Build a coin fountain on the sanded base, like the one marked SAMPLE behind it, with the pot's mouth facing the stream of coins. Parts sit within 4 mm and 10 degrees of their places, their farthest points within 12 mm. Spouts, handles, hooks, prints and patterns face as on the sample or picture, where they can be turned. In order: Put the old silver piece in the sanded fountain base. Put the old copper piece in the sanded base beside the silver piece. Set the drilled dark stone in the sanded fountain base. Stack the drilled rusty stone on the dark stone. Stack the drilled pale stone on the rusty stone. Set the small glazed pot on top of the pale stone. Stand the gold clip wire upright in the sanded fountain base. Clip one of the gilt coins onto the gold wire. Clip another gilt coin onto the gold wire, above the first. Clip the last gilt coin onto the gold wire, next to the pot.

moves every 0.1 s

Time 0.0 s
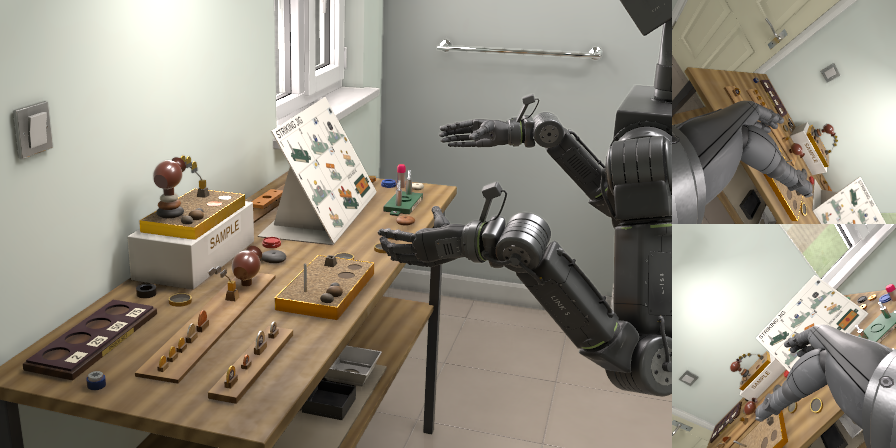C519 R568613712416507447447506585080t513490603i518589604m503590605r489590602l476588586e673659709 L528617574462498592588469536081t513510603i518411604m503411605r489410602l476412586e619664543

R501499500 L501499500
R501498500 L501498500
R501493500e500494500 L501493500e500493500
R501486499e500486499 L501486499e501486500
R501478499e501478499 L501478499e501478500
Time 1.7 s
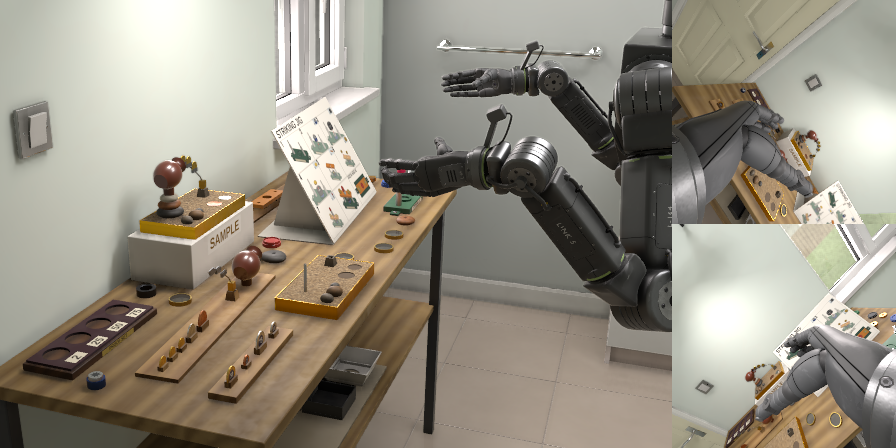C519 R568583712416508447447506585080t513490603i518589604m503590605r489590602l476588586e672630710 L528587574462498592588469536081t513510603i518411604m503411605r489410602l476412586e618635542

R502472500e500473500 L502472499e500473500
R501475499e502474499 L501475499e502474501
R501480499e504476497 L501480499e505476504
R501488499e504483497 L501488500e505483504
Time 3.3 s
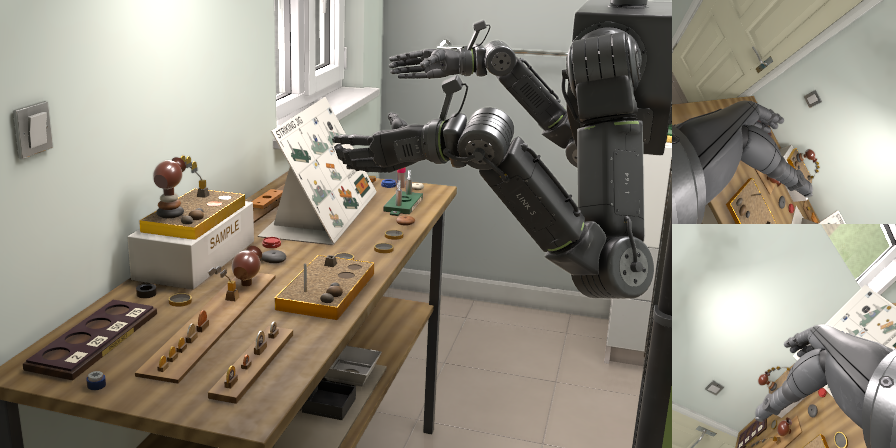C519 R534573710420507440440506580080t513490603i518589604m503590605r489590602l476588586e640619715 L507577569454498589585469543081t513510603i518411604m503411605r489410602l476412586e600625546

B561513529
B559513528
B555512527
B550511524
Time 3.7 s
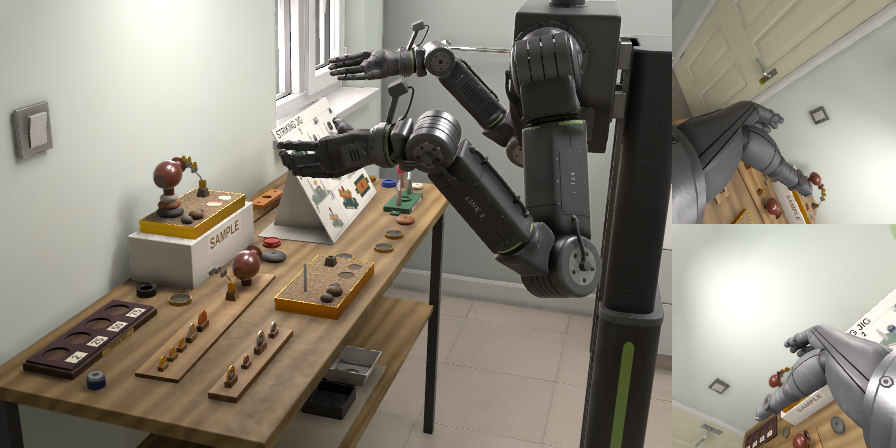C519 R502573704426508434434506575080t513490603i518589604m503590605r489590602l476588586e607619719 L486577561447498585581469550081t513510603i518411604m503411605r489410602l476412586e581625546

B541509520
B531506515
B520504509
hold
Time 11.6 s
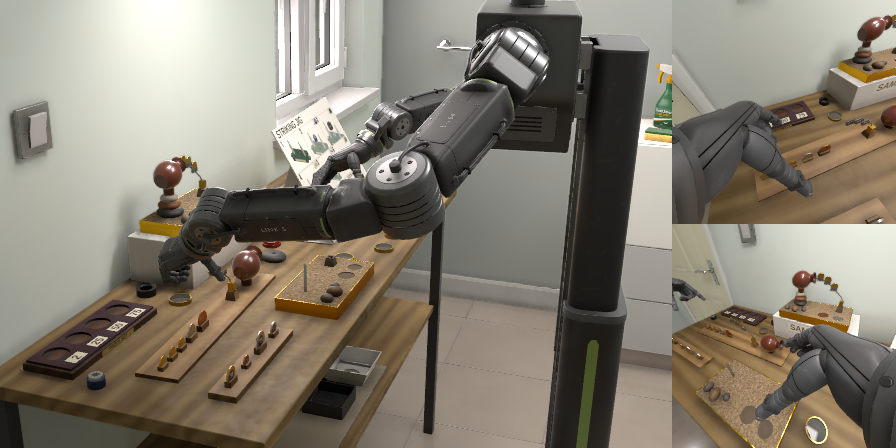C519 R501634675489574434401500516080t513490603i518589604m503590605r489590602l476588586e589594745 L438640578516585551595500470061t513510603i513411604m505463567r491466564l482468564e521588522

Lm500501496r501500492
Lr500500498
Rm500498500 Ll501500498
Ri498500500m500483498r500489501l500497502 Lr500500499
Ri496500500m500460486r500467495l501480506
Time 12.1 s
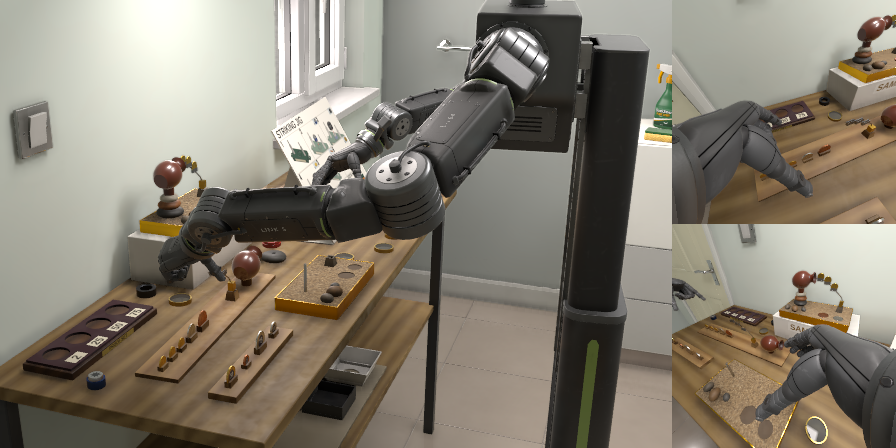C519 R501634675489574434401500516080t513490603i517589604m503585605r489588603l476587586e589594745 L438640578516585551595500470061t513511603i513411604m505464563r492466556l482468552e521588522

Ri496500500m501453466r501449473l505453495 Ll500500499
Ri497500500m502467462r502457459l506449471 Ll500500499
Rm502486472r502479460l504468461
Rm501497488r501495481l501491472 Ll500500499
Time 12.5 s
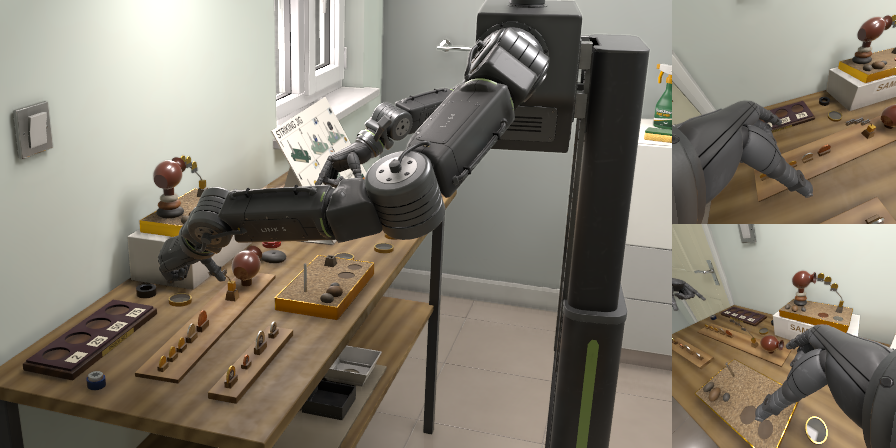C519 R501634675489574434401500516061t513490603i513589604m505537567r491534564l482532564e589594745 L438640578516585551595500470061t513511603i513411604m505464563r492466555l482468551e521588522

Rm500499496
Rt500501500i500499500r500500497l500501495 Lt500499500i500501500
R498505501500499500500t500506501i500494501 L500504504t500494501i500506501
R494513503500497500500t500509501i500491501 L498511508t500488501i500511501
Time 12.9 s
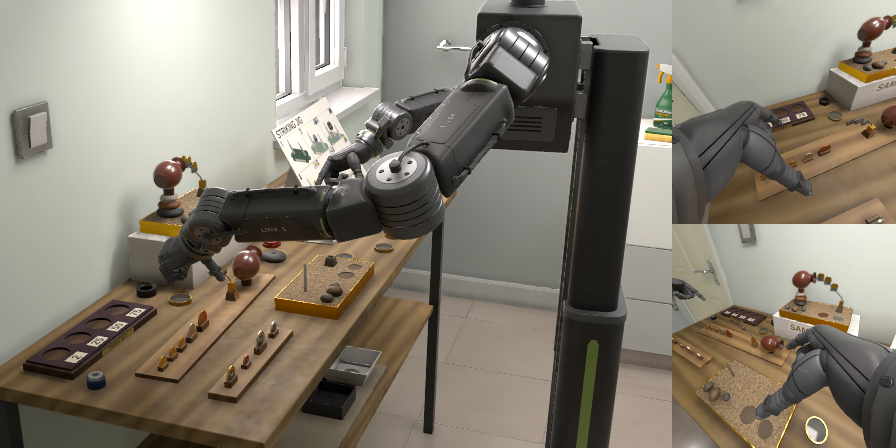C519 R500635675489574434401500516057t513491604i513586604m505536563r492534556l482533551e589594744 L438641578516585551595500470057t513509604i513414604m505464563r492466555l482468551e521588523

R487526506500495500500t500508501i500492501 L495523515t500485501i500515501
R480539509500492499500t500506500i500493500 L492534521t500487500i500514500
R475548510500490499500t500505500 L491541526t500488500i500513500
R472552511500489500500t500509501i500491501m500500499r500500499l501500499 L491544527t500487500i500512500
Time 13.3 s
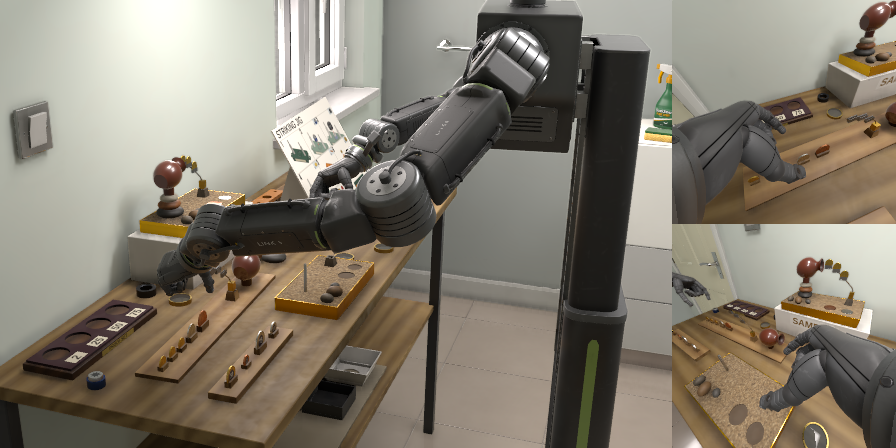C519 R495645677495574433400501508043t513501604i513576605m505536563r492534556l482533550e582595743 L436650584516585551595500470032t513492604i513431605m505464563r492466555l482468550e518594530

R474548511500491501500t500502500i500499500r500500499l501500500 L493541524t500487500i500512500
R477542511501492501500r500501500 L495537518t500490500i500507500
R483532508501494500500r500500501 L498532511t500493500i500505500
R488523505501495500500m500500501 L500529506t500497500i500503500
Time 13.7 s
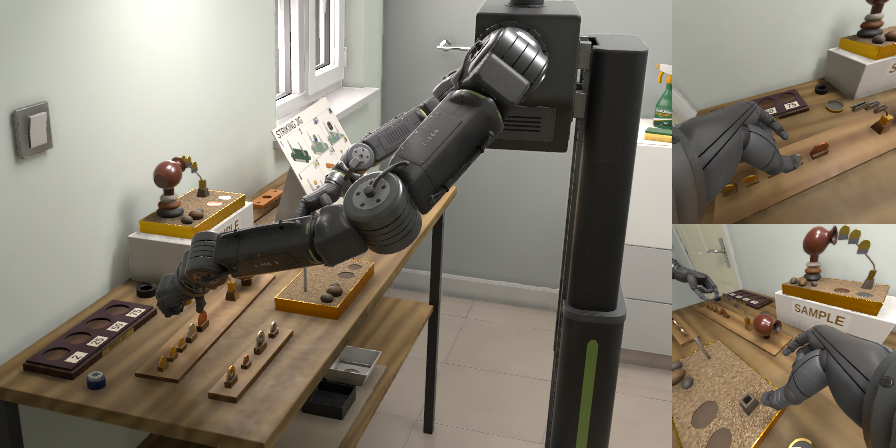C519 R487660681502574433400501498040t513503605i513575605m505536562r492534556l483533550e571598740 L433663591517585551595499470014t513479605i513442605m505464563r492466555l482468550e515601540

R493513503 L500524503
L500519502500500501500t501487496i502514496m500500498r500500499l500499498
L501512501t500498499i500502499m500499500r500500501l500499500
L501506500t499502501i499497501r500500501
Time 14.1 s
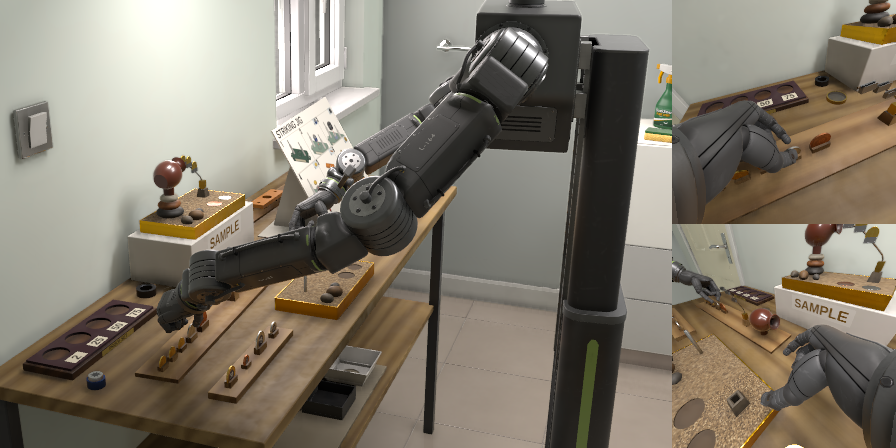C519 R485664681504574433400501495040t513503604i513575605m505536563r492534556l483533550e570600737 L433670592516585551595500470001t513471603i514451603m505463561r492466555l482467549e514604546

Lt499506502i498493502m500500501
Li499497501
hold
hold
L501490499t500503500i500497500
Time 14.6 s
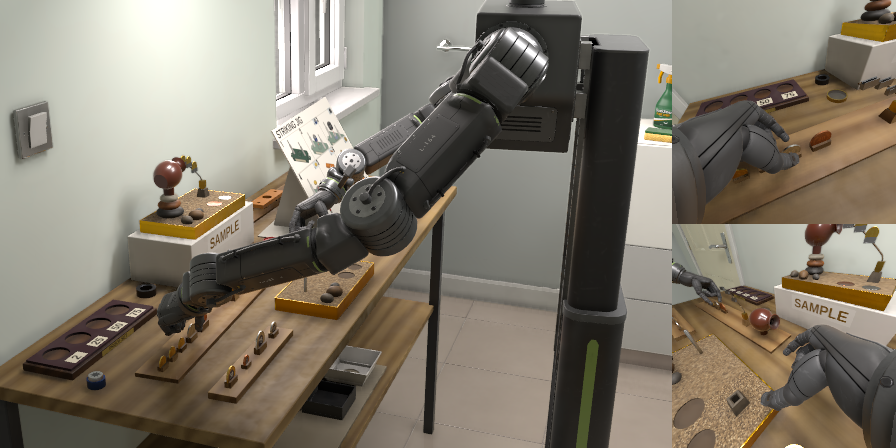C519 R485664681504574433400501495040t513503604i513575605m505536563r492534556l483533550e570600737 L433671592516585551595500470010t512477605i513445605m505463563r492466556l482467550e514604547

L500482497500498500500t500504500i500496500
L495479490500493500500
L491484483500487500500e501490484
L489493480500485500500e500492490
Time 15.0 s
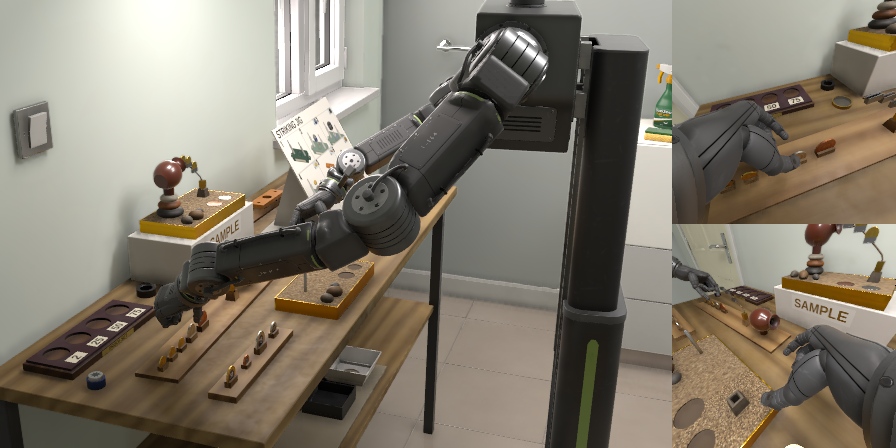C519 R485664681504574433400501495040t513503604i513575605m505536563r492534556l483533550e570600737 L431666589513585551597500476016t512481605i513441605m505463562r492466556l482467550e515602542

L490501483500486500500e499496496
L494508491500491500500e498501504
L497511497500495500500
L500509501
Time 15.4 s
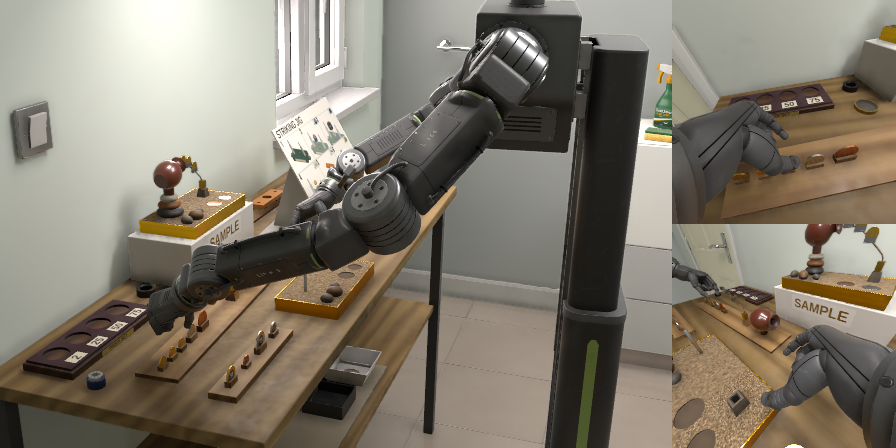C519 R485664681504574433400501495040t513503604i513575605m505536563r492534556l483533550e570600737 L428667585506585553599500488016t512481605i513441605m505463562r492466556l482467550e515601541

hold
hold
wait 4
L501499499
hold
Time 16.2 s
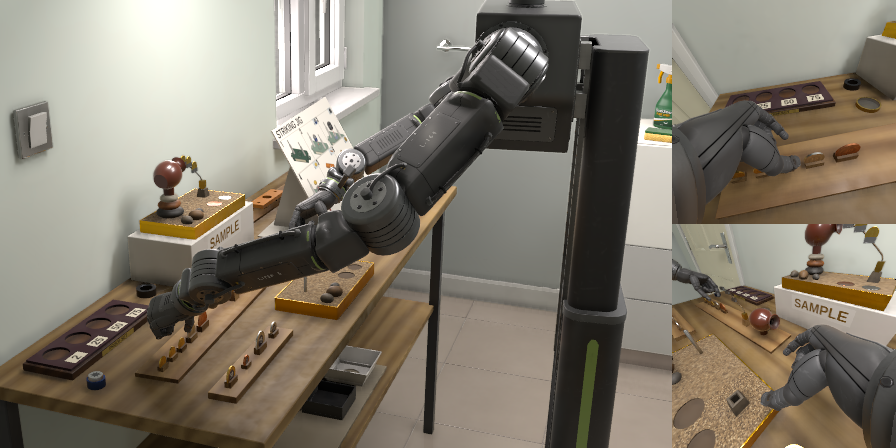C519 R485664681504574433400501495040t513503604i513575605m505536563r492534556l483533550e570600737 L428669586506585553599500489016t512481605i513441605m505463562r492466556l482467550e515602543

hold
L501499500
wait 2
L502494502500501501500t500497500i500501500
L504490505500504501500t501487497i501511497m500500499r500500499l500500499
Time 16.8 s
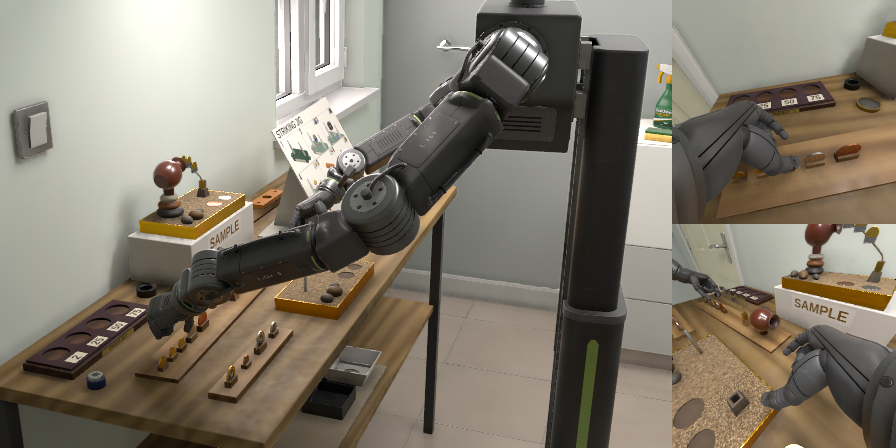C519 R485664681504574433400501495040t513503604i513575605m505536563r492534556l483533550e570600737 L428669586506585553599500488016t512480605i513441605m505463562r492466556l482467550e515602543

L509486510500508500500t500497500i500502500m501500500
L512486515500512500500t501492498i501507498m500500499
L513491516500514500500t502483494i503516495m500500498r500500498l501500498
L511498513500513500500t500499500i500501500m499500500r500500501l501500500
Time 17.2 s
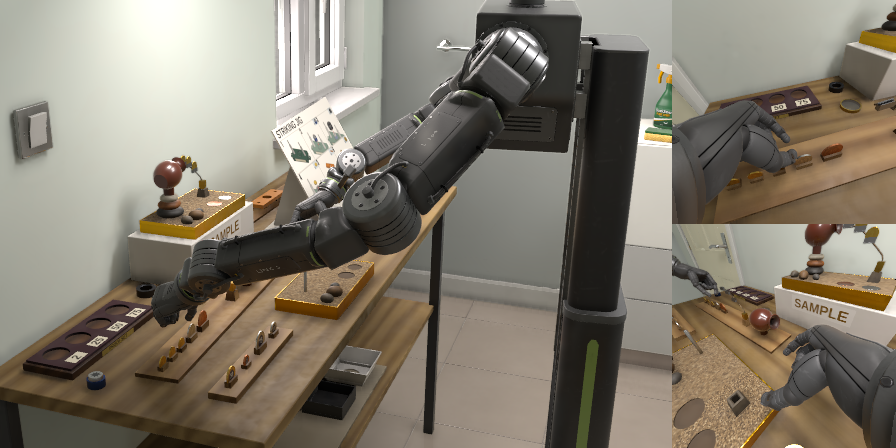C519 R485664681504574433400501495040t513503604i513575605m505536563r492534556l483533550e570600737 L431665589511585551597500478000t513469602i515452603m505463561r492466555l482467549e515601541

L508508510t499508502i498493502m500500501r500500501
L505516506t499512503l500500501
L504518504
L502516501
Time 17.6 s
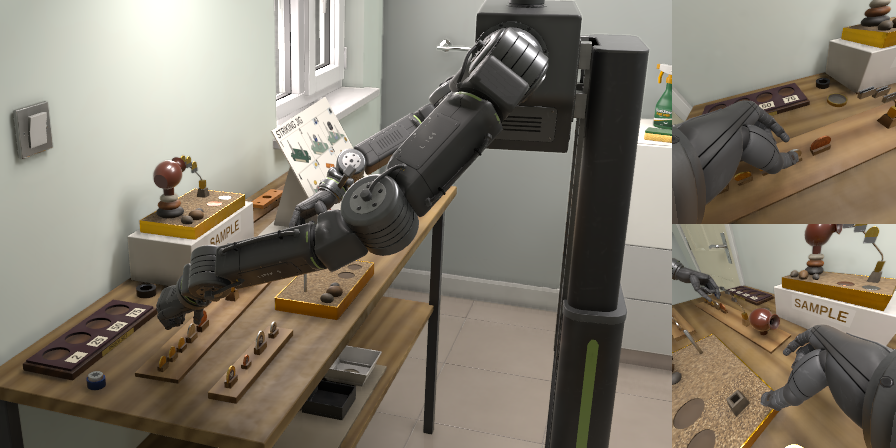C519 R485664681504574433400501495040t513503604i513575605m505536563r492534556l483533550e570600737 L433669592515585551596500471009t513476604i513445605m505463562r492466555l482467550e514603545

hold
L501504500
hold
hold
hold
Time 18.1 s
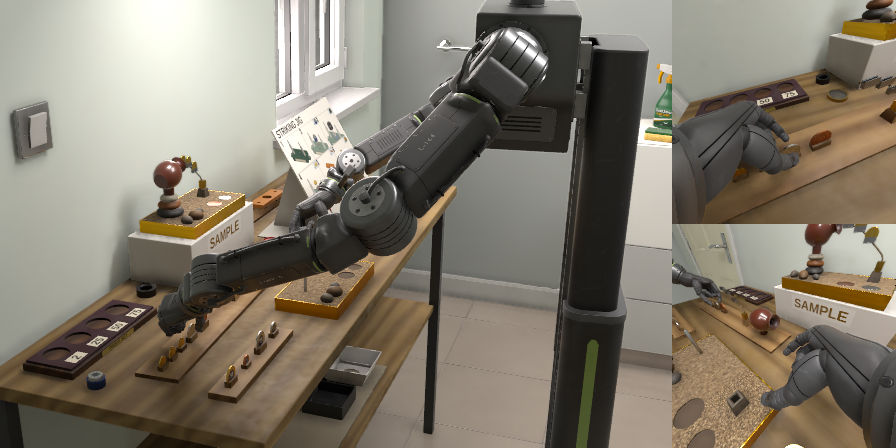C519 R485664681504574433400501495040t513503604i513575605m505536563r492534556l483533550e570600737 L433671592515585551596500471010t513477604i513445605m505463562r492466556l482467550e514604547

L501490499t500504500i500496500
L500482498
L498480492500494500500
L497484486500487500500
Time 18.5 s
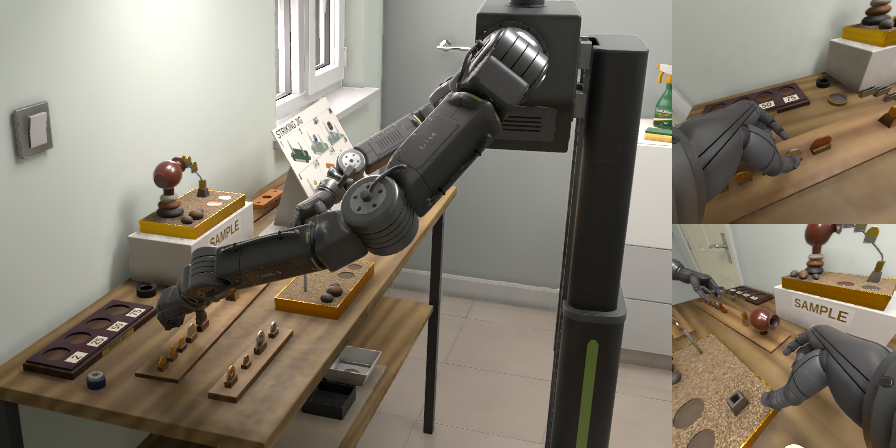C519 R485664681504574433400501495040t513503604i513575605m505536563r492534556l483533550e570600737 L433667591515585551596500472016t513480604i513441605m505463562r492466556l482467550e515603543

L495490480500481500500
L495494479500480500500
L495499482501481500500
L496504488501485500500e501495494
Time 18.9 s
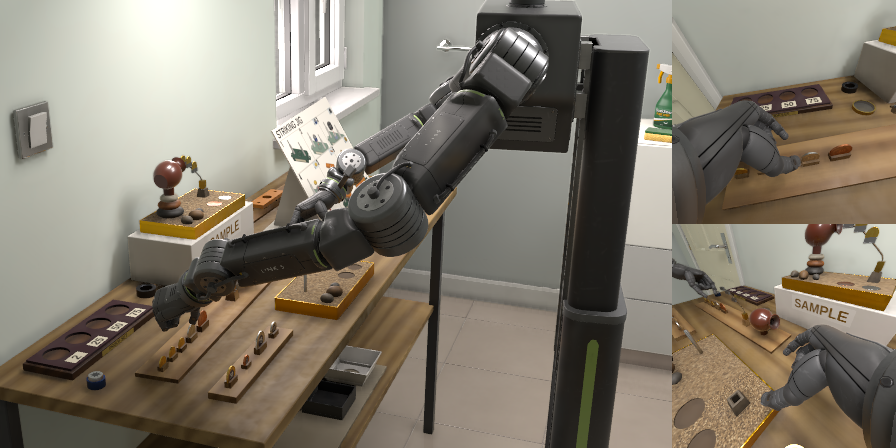C519 R485664681504574433400501495040t513503604i513575605m505536563r492534556l483533550e570600737 L430665585504585553600500492016t513481604i513441605m505463562r492466556l482467550e517600537

L497508495500490501500
L499510500
L500508502
L501504501500500500500
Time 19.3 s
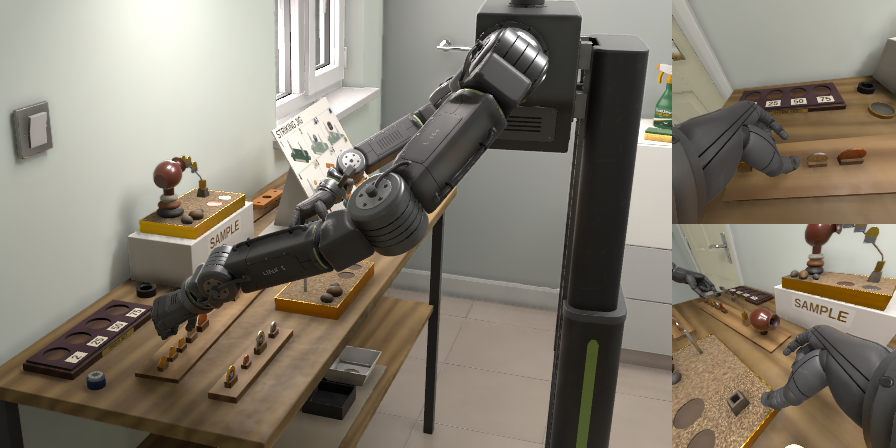C519 R485664681504574433400501495040t513503604i513575605m505536563r492534556l483533550e570600737 L429668584499585553600500501016t513481604i513441605m505463562r492466556l482467550e517600537

hold
hold
hold
hold
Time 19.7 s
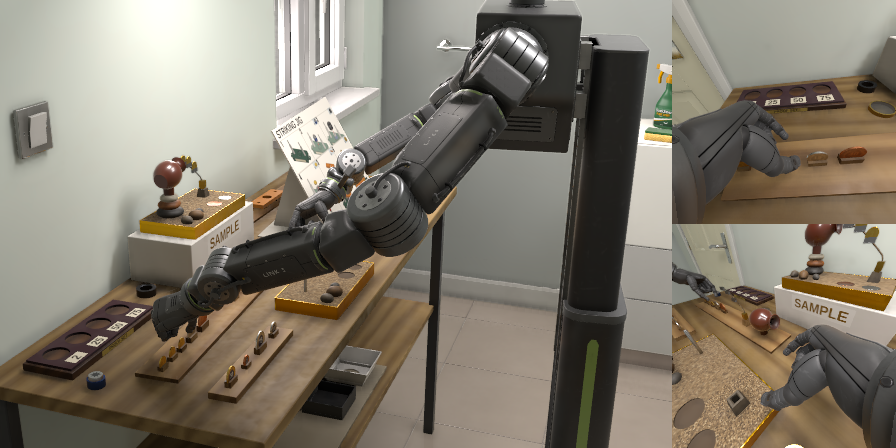C519 R485664681504574433400501495040t513503604i513575605m505536563r492534556l483533550e570600737 L429669584499585553600500501016t513481604i513441605m505463562r492466556l482467550e517601538

L502499502500503500500t500496500i500503500
L503499504500506500500t501489498i501509498m500500499r500500499
L504499508500511500500t500499500i500500501m500500501r499500500
L506499510500515500500t500495499i500504499m499500500r500500499
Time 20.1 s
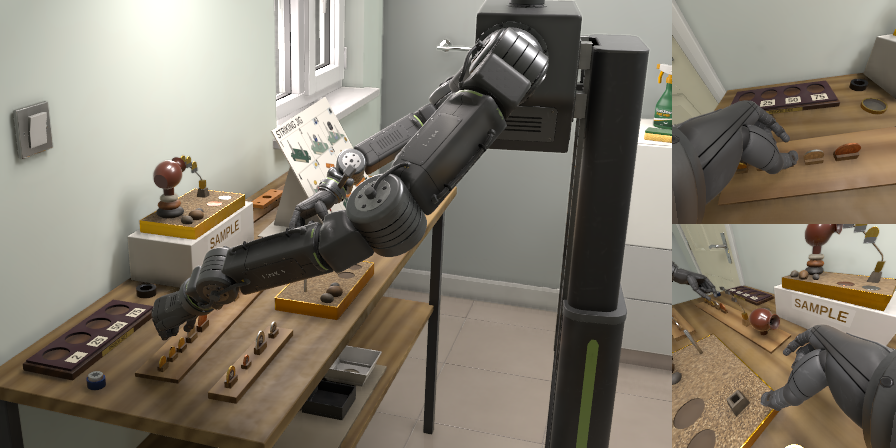C519 R485664681504574433400501495040t513503604i513575605m505536563r492534556l483533550e570600737 L430669585504585553600500493009t513475604i513445605m505463562r491466555l482467550e516601539

L506499512500517500500t502482494i503518494m500500498r500500498l500500499
L507499512500518500500t500497500i500504499m500500499r501500500l500501500
L506501512500516500500t501488496i501512496m500500499r500500499l500500499
L506503512500512500500t499511503i498489503m500500502r500500501l500500501
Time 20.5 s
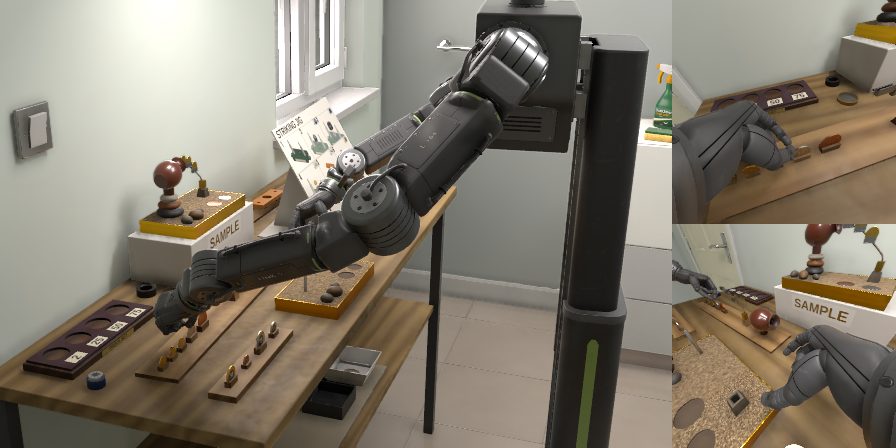C519 R485664681504574433400501495040t513503604i513575605m505536563r492534556l483533550e570600737 L432669589514585551597500475000t514466601i514456602m505463561r492466554l482467549e515602543

L505505511500507500500i498490503
L505506509
L504505506r500500501
hold
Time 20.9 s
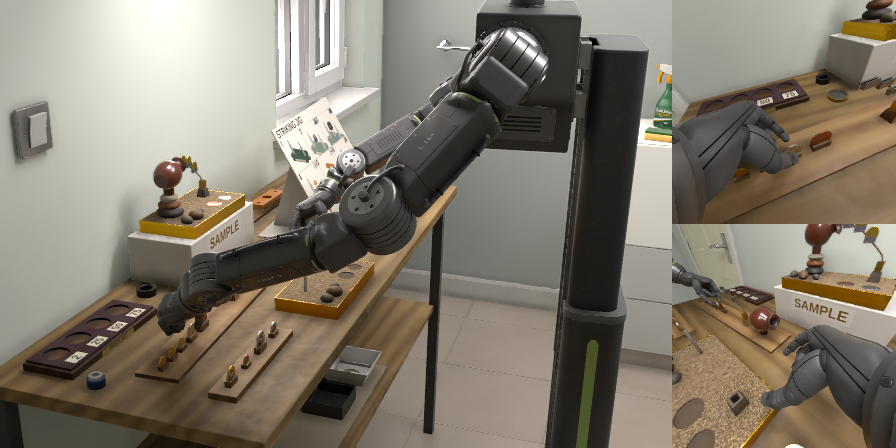C519 R485664681504574433400501495040t513503604i513575605m505536563r492534556l483533550e570600737 L433671592516585550596500470010t513476604i513445605m505463563r492466555l482467550e514604546

hold
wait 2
L501500500t500495500i501505500
L501501500
Li501506500
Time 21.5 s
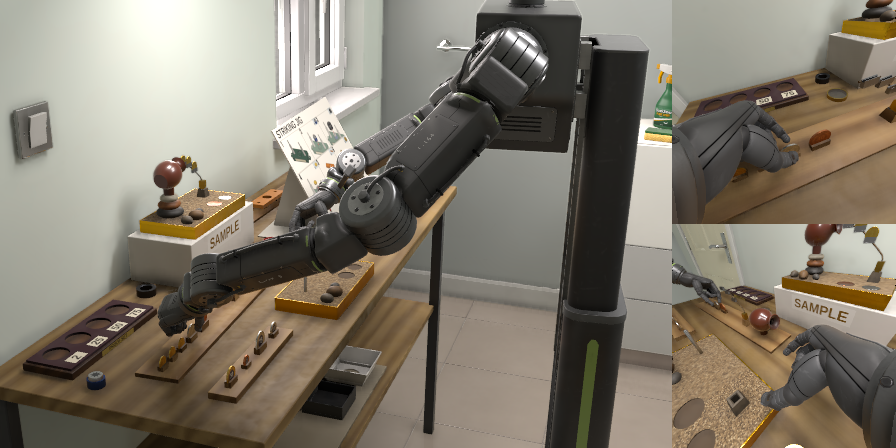C519 R485664681504574433400501495040t513503604i513575605m505536563r492534556l483533550e570600737 L433672592516585550596500470005t513473604i513448606m505463563r492466556l482467550e514604547

L501501500t499496500i500505500
L501500500t499496500i500505500
Lt500496500i500506500
Lt500496500i500506499
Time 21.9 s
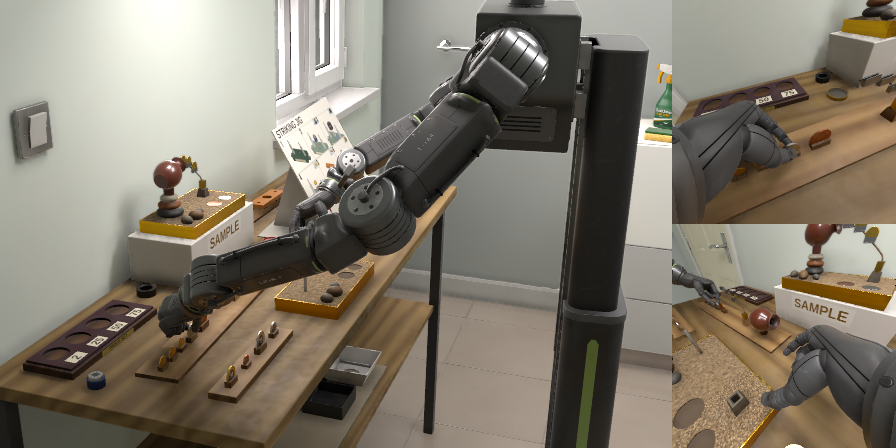C519 R485664681504574433400501495040t513503604i513575605m505536563r492534556l483533550e570600737 L433672592516585550596500471000t512469604i513454606m505463563r492466556l482467550e514604547

Lt500496500
Lt500499499i500503499
Lt501494498i501507498m500500499r500500499l501500499
Lt501490496i502511496m500500497r500500497l501500498
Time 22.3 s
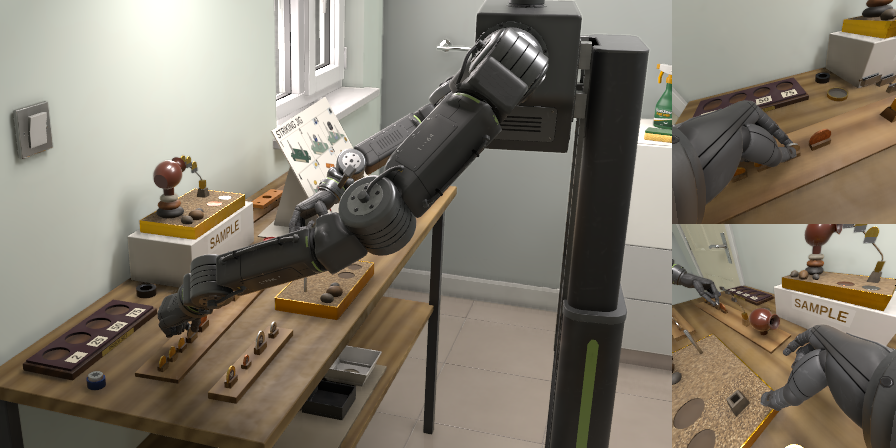C519 R485664681504574433400501495040t513503604i513575605m505536563r492534556l483533550e570600737 L433672592516585550596500471000t512468604i514456606m505463563r492466555l482467550e514604547

Lt501488496i502513495
Lm500500497l500500498
Lt501487495m500500497r500500498l500500498
L501497500r500500498
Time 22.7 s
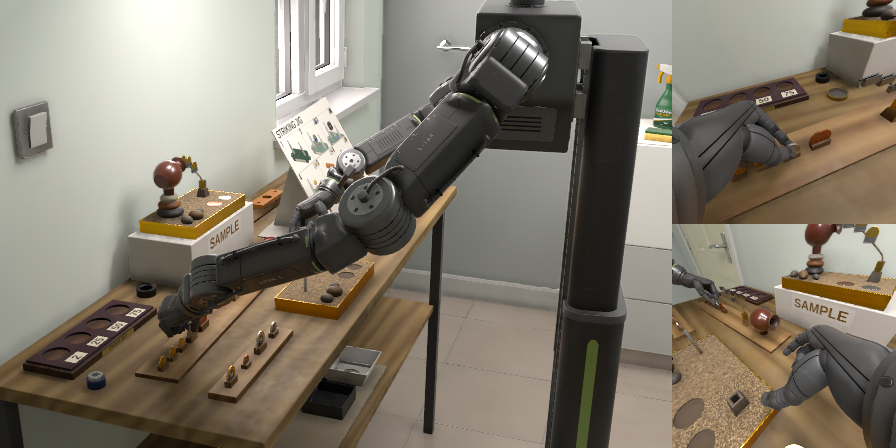C519 R485664681504574433400501495040t513503604i513575605m505536563r492534556l483533550e570600737 L433672592516585550596500471000t512467604i514457605m505463559r492467553l482467547e514604547

L501495499m500500497r500500498l501500498
L501491499
L501487498m500500497r500500498l500500498
L505481502
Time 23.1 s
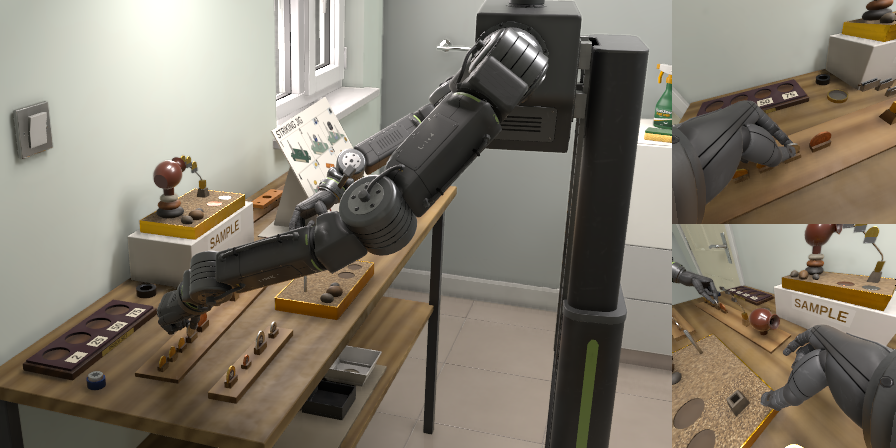C519 R485664681504574433400501495040t513503604i513575605m505536563r492534556l483533550e570600737 L433670592516585550596500471000t512467604i514457605m505463556r492467550l483467545e514603545

L513474510500500498500
L525471522499499496500t503489496m500499498r500499498l500499499
L537473535498499494500e505481471
L545476544497499493500
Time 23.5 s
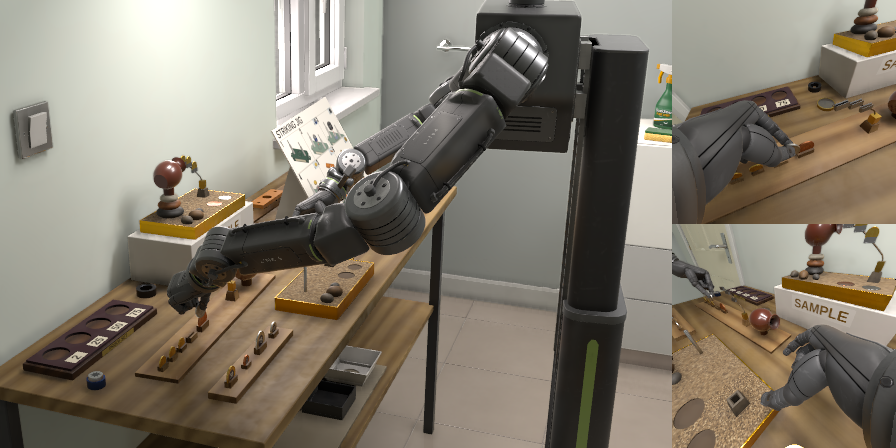C519 R485664681504574433400501495040t513503604i513575605m505536563r492534556l483533550e570600737 L439662597518585549596496471000t512467604i514457605m505462553r492466548l482466544e516599537

L549479548497499492500
L550479549497499491500
L550479550497498491500r499499499l500499499
L549479550497498492500
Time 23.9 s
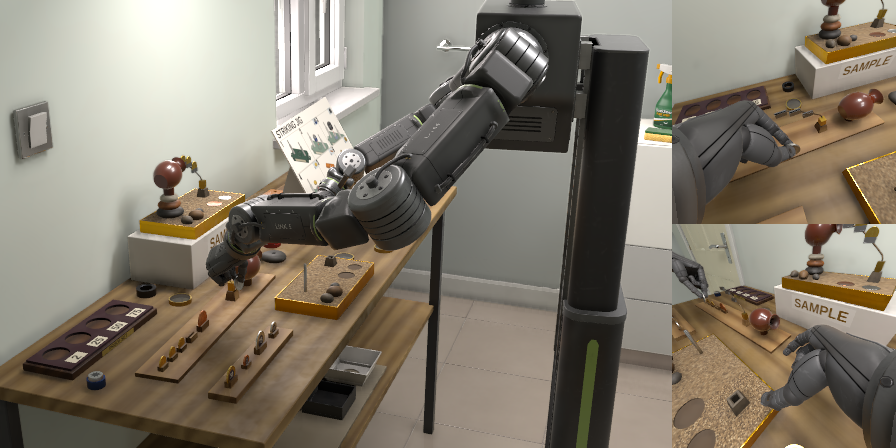C519 R485664681504574433400501495040t513503604i513575605m505536563r492534556l483533550e570600737 L455655613525585546595487473000t512467604i514457605m505462553r492466548l482466543e517596533

L549480550497498492500
L549481549497498492500
L549483549497499491500
L549488549497499491500
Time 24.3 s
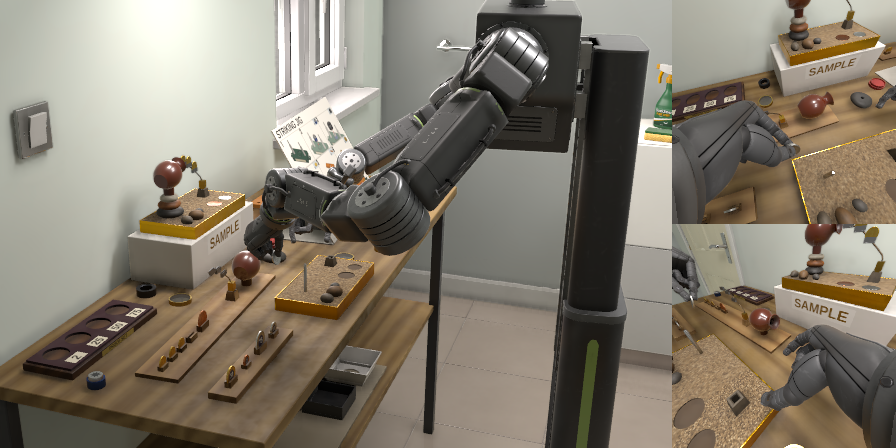C519 R485664681504574433400501495040t513503604i513575605m505536563r492534556l483533550e570600737 L471649629531584544594477476000t512467604i514457605m505462553r491465547l482465543e517600537

L550494550497499491500
L550503550497498492500
L549512549497498492500
L548520548497498492500e503523543
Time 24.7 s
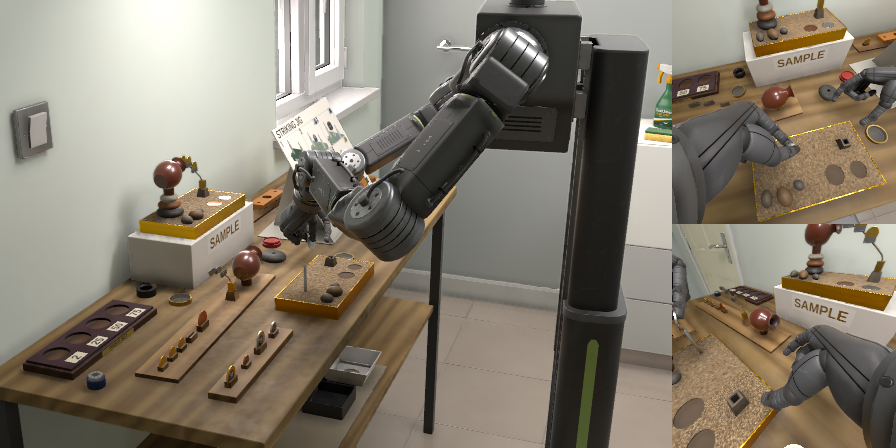C519 R485664681504574433400501495040t513503604i513575605m505536563r492534556l483533550e570600737 L488649645539582541592467479000t512467604i514457605m505462553r491465547l482465543e516607548

L547526547497499491500
L545528544497499492500
L541527541497499493500
L535525533498499494500
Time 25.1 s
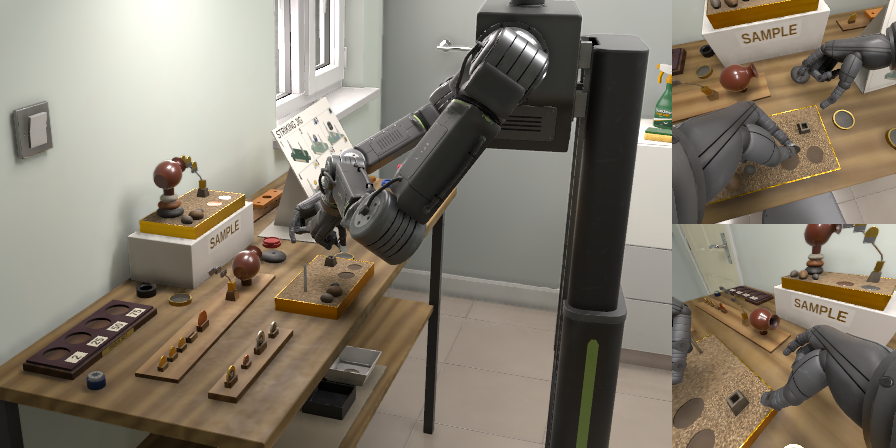C519 R485664682504574433400501495040t513503604i513575605m505536563r492534556l483533550e570600737 L503658659546580539589458482000t512467604i514457605m505462553r491465547l482465543e519615563

L526524524498499496500
L516522514
L509521506
L504516502
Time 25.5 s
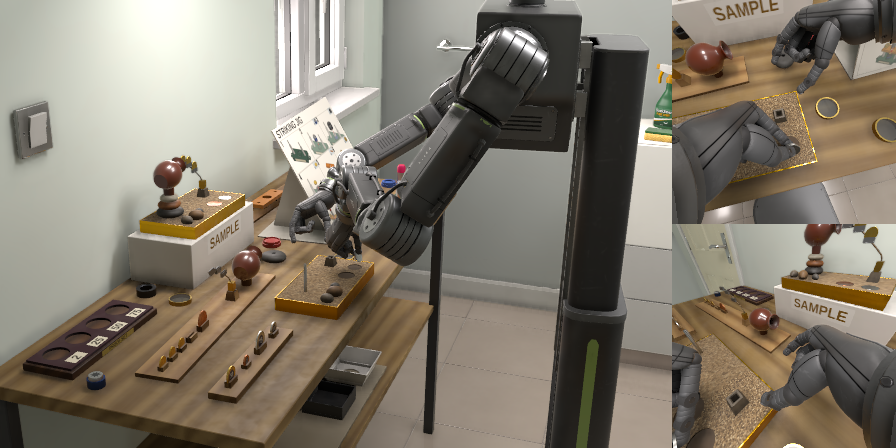C519 R485664682504574433400500495040t513503604i513575605m505536563r492534556l483533550e570600737 L510665666548579538587454483000t512467604i514457605m505462553r491465547l482465543e523618570

hold
hold
hold
hold
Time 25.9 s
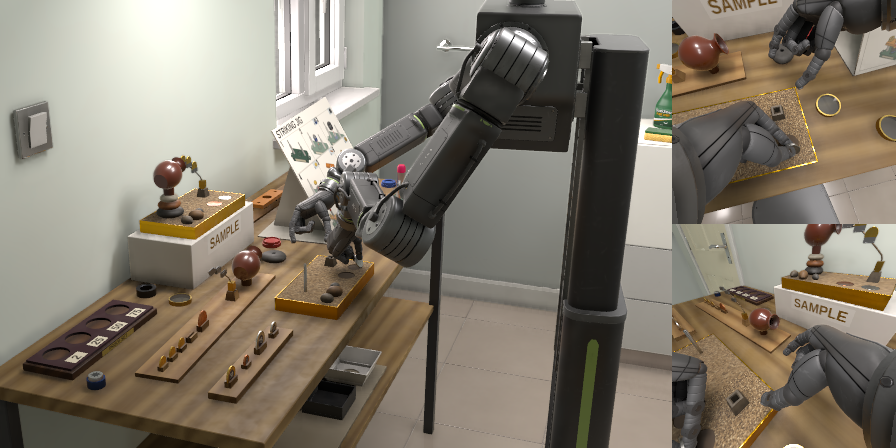C519 R485664682504574433400501495040t513503604i513575605m505536563r492534556l483533550e570600737 L510668666548579538587455483000t512467604i514457605m505462553r491465547l482465543e524619570

L500501498t503491497i502509496r500499500
L499503497t501497499i501503499
Lt500501500i500499500r500501500
Li499499500r500501500
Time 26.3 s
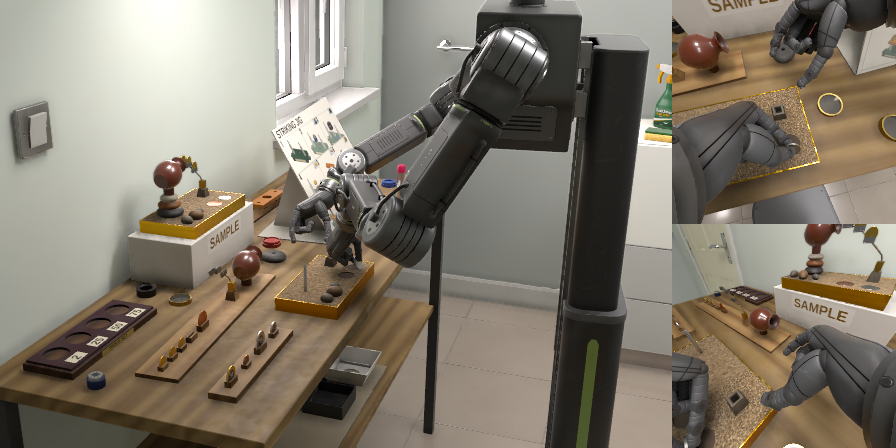C519 R485664682504574433400501495040t513503604i513575605m505536563r492534556l483533550e570600737 L509669666548579538587455483000t512468604i514455606m505462553r491465547l482465543e524619570

Lt500502500i499499500
Lt500502500i499498500
L502500500t500506500i499493500m500500501r500500501l500500501
L501499501t500510500i499489499m500500503r500500503
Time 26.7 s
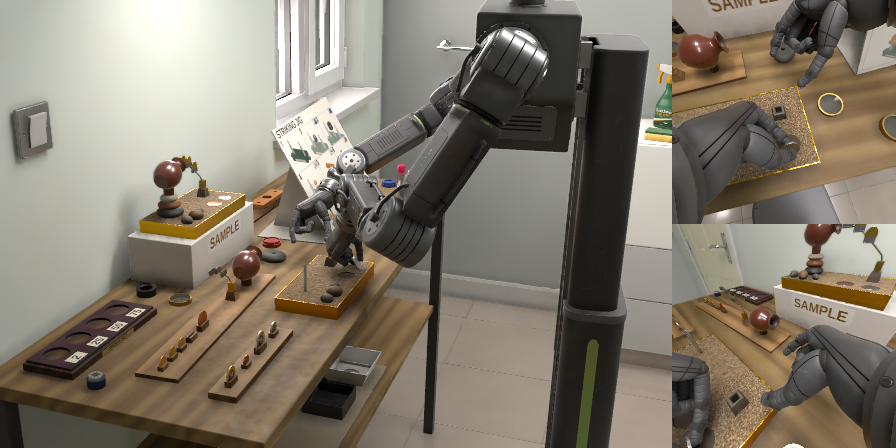C519 R485664682504574433400501495040t513503604i513575605m505536563r492534556l483533550e570600737 L510669666548579538587455483002t512472604i513451606m505462553r491466548l482465543e524619570

L499500501t500507500m500502506r500499504l500502504
L495500502t500503500i499495500r500501505l501503504
L492501502m500500505r500500503l501501504
L490499503m500500504r500500503l501500503
